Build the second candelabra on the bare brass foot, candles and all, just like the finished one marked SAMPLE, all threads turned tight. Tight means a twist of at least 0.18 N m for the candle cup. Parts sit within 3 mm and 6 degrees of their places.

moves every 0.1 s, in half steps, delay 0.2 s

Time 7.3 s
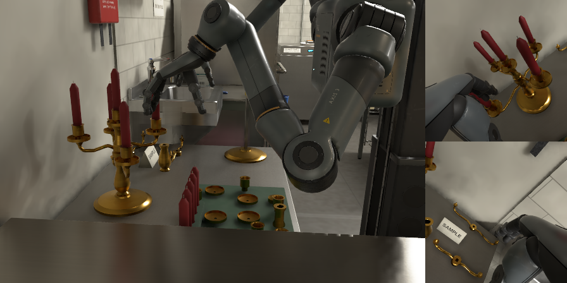C516 R485550600500600500400500508096t517487622i529606624m506607625r482607621e583452613 L480546470500600500600500493096t517513622i529394623m506393625r482393621e546558417

hold
Re506512513
Re516532530
Re521546541
Re521552541
Re519552537
Re513546529
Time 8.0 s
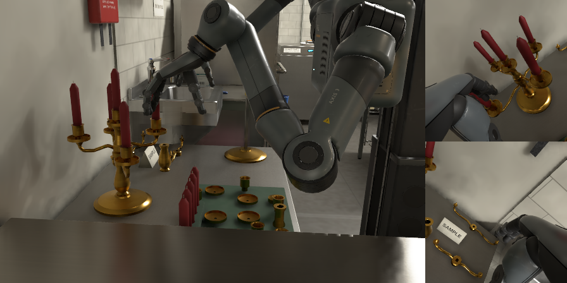C516 R485550600500600500400500508096t517487622i529606623m506607625r482607621e587461620 L480545470500600500600500493096t517513622i529394623m506393625r482393621e546558417

Re511538524
Re508530516
Re506524513
hold
hold
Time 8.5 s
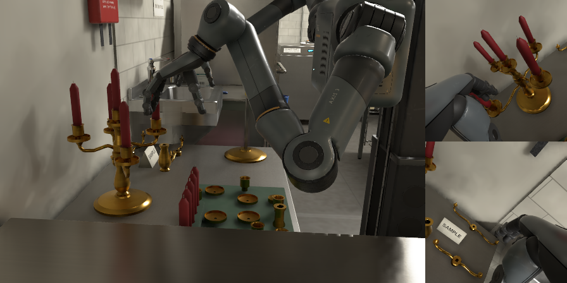C516 R485550600500600500400500508096t517487622i529606623m506607625r482607621e590470626 L480546470501600500600499493096t517513622i529394623m506393625r482393621e546558417

R500500500
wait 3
Rr500499500
Rr502480501
Rr504449488
Rr505438458
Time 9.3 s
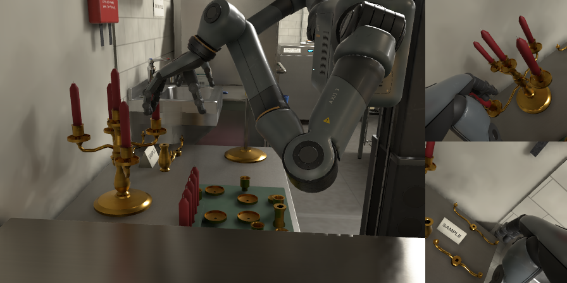C516 R485550600500600500400500508096t517487622i529606623m506607625r482605621e590471626 L480546470500600500600500493096t517513622i529394623m506393625r482393621e546558417

Rr503459449
Rr500486462
hold
Rr500500495
R499500498t500503501i500498501m500497500 L500498500
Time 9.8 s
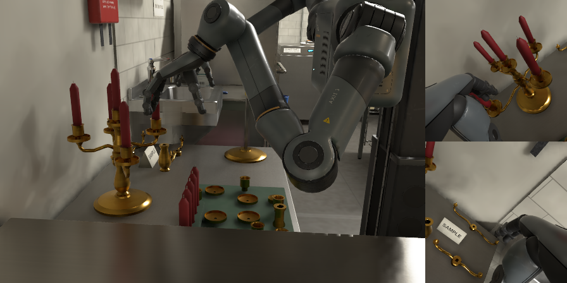C516 R485550600500600500400500508096t517487622i529606623m506607625r487540569e590471626 L480546470500600500600500493096t517513622i529394623m506393625r482393621e546558417

R493502494496494500500t500508502i499492501m500492500 L500484500
R486504489489488501500t500512502i499489501m500488500 L502468499
R475514479485484500500t500510501i499488500m500488500 L502448499500498500500e460470494
R463526468485482500500t500509500i499493500m500494500 L503432497500496500500e446428454
R452538458482480499500t500506500i500498500r500500499 L507414490500496500500e443388420
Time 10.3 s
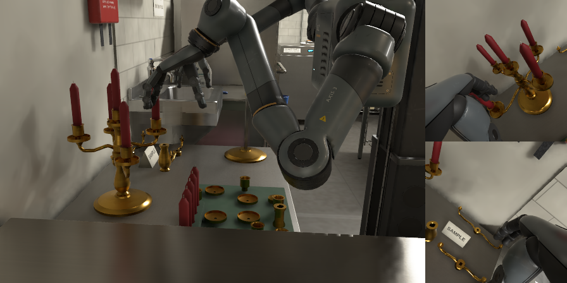C516 R482551597500600493400500500079t517499624i528594625m506595625r487540567e588476629 L480539470500600500600500494096t517513622i529394623m506393625r482393621e541555417

R447548452479478498500t500499500i500498500m500498500 L510406484499494498500e452370421
R444554446479476498500t500502500i500497500m500495500 L516398477500494500500e469368433
R444556446481476498500t500508500i500496500m500496500r500500499 L521400473500494500500e490378441
R446560445480478496500t500500499i500499500m500498500r500501500 L524402467502492499500e505386449
R451564446480480496500t500500499i500498500m500498500 L525406460502490499500e517400457
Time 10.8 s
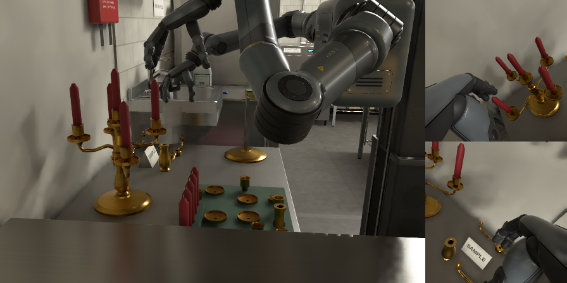C516 R469563585505597477402500481070t517503624i527589625m506590625r487540566e577499633 L483516466500600499600500498096t517513622i529394623m506393625r482393621e531529402

R457568445482480495500t500498500i500501500m500499500r500500501 L528410450500490500500e532408459
R463564449485480496500 L531416444500488500500e544416462
R475558456488484497500i500501500 L532424435502486499500e565424459
R484552465489488496500 L532428426502486499500e583428460
R494538478495492498500 L529440419499484498500e589446463
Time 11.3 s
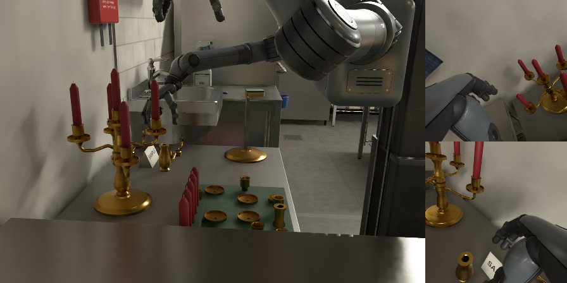C516 R457582569517591462408500461067t517505624i527588625m506588625r487540567e556524623 L491490452500600500600500510096t517513622i529394623m506393625r482393621e542498387

R500526487497496499500 L521452411499484498500e580466474
R502512495 L511466405500482500500e560496481
L502482400500480500500e546514485
L488502398500480500500e541524488
L477520398497480499500e537526490
